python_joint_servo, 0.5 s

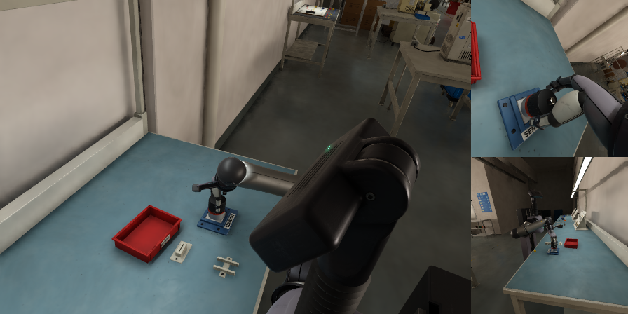R joints 164 97 31 126 -124 -101 79, 403 -376 875, 0 1 -100, 59 -81 -1, 62, tips 12 2 105, 20 76 106, 6 76 105, -9 34 56. Torso joints 623. Base. Camera 78 288 1515, 33 -77 -54, -89 -45 10
arm.servo_j([2.857, 1.696, 0.549, 2.205, -2.163, -1.771, 1.376])
arm.gripper.move(0.062)
arm.move_thumb(0.012, 0.002, 0.105)
arm.move_index(0.020, 0.076, 0.106)
arm.move_middle(0.006, 0.076, 0.105)
arm.move_ring(-0.009, 0.034, 0.056)
torso.move(0.623)
base.move(0.000, 0.000, 0.000)

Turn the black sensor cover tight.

arm.servo_j([2.624, 1.922, 0.929, 2.004, -1.647, -1.401, -0.085])
arm.move_index(0.020, 0.077, 0.105)
torso.move(0.625)
